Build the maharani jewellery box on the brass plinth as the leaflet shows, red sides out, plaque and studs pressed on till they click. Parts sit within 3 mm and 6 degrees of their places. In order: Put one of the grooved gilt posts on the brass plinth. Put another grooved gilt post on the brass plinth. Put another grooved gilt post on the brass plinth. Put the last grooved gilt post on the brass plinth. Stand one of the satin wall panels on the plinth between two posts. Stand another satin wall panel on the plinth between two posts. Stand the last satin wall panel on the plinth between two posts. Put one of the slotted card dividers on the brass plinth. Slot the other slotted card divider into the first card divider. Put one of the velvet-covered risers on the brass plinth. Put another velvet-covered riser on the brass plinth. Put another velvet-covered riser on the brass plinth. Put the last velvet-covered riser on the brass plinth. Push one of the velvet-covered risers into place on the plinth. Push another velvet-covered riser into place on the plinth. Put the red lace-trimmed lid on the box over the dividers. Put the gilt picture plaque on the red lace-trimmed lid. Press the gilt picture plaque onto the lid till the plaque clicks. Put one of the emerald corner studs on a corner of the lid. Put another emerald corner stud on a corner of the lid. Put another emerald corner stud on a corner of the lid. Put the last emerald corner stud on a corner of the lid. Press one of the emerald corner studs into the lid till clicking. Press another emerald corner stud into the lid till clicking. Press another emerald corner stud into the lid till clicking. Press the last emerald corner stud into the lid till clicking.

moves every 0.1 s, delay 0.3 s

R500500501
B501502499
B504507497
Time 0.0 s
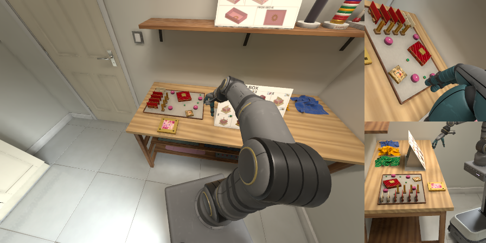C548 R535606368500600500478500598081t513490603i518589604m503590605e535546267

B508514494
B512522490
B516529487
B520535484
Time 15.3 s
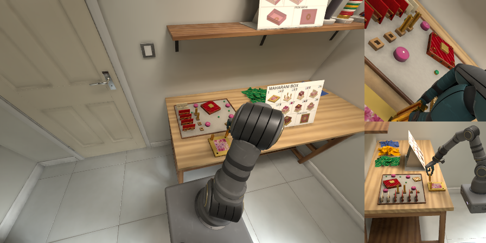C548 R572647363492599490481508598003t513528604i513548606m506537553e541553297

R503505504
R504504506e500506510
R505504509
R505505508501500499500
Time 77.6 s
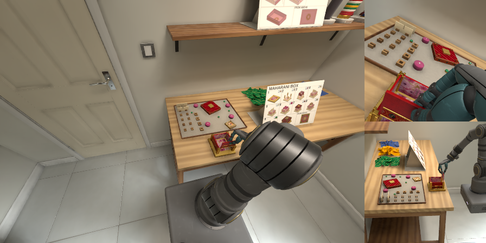C548 R565638337465594500492497600000t512531604i518543606m503545605e539546274

R500502500
hold
hold
hold
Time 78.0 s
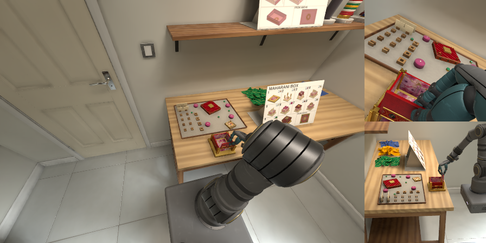C548 R565640337465594500492497600000t512531604i518543606m503545605e540546275

R500506501
R500513501
R500520501
R500522501
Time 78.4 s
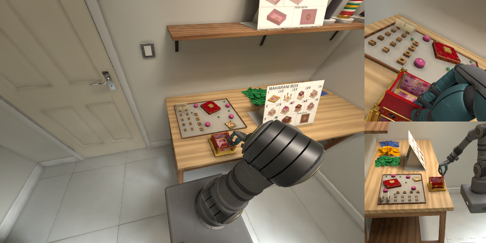C548 R565641337465594500492497600000t512531604i518543606m503545605e541547275

R500521500
R500518500
R500513501
R500508501
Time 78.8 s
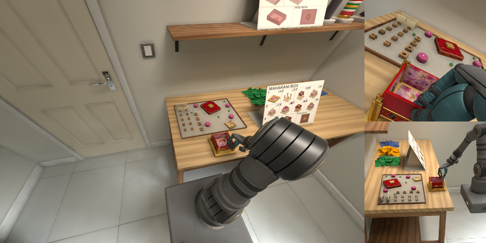C548 R565648337465594500492497600000t512531604i518543606m503545605e545548277

R500504501
hold
hold
R500501501
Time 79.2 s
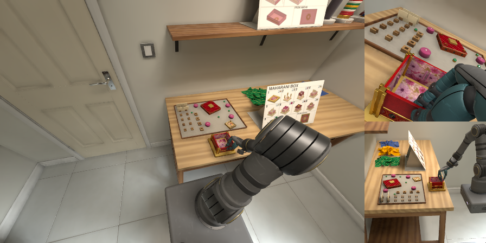C548 R565652337465594500492497600000t512531604i518543606m503545605e549549280

R500502501
hold
R500502500
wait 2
Rt501506498i500497499m500498499
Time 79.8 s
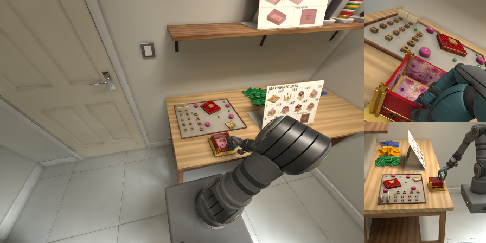C548 R565652337465594500492497600000t512532604i518543606m503545605e549549280

R500503501t500502500i500499500m500499500
Rt500499500i500501500m500501500
R499500501t500499500i500502501m500502500
R499491500t500499500i500503501m500503500
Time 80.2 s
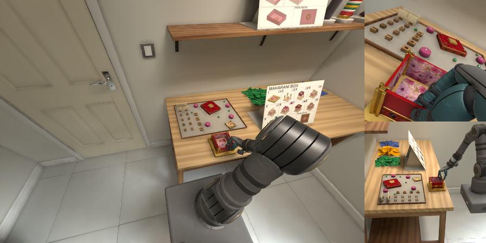C548 R565652337465594500492497600000t513531604i518543606m503545605e550549280

R498481502t500498500i500504501m500503500
R492475512500500498500t500494500i499509500m500507500
R484476525500499497500t500490500i500513499m500509500
R474484540500499496500t500493500i500513500
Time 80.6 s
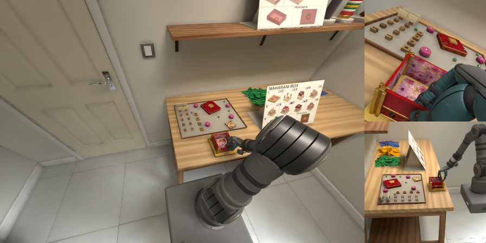C548 R565651337465594500492497600005t512529604i518545606m503547605e547548279

R467492551500498495500t500497500i500506499
R463498557500498494500i500501499
R462499559501498493500
R462500559501498494500
